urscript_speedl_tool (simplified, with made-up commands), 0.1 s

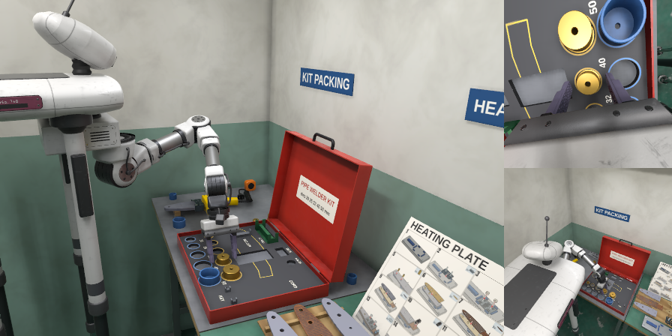R -84 632 1076, 10 96 -24, -93 1 -36, 63. Base. Camera 676, 0 30 95, 100 -1 0

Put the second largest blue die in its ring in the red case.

speedl(in_tool([0.004, 0.000, -0.100, -0.03, 0.00, 0.08]), a=5)
rq_move(109)
set_base([0.000, 0.000, 0.00])
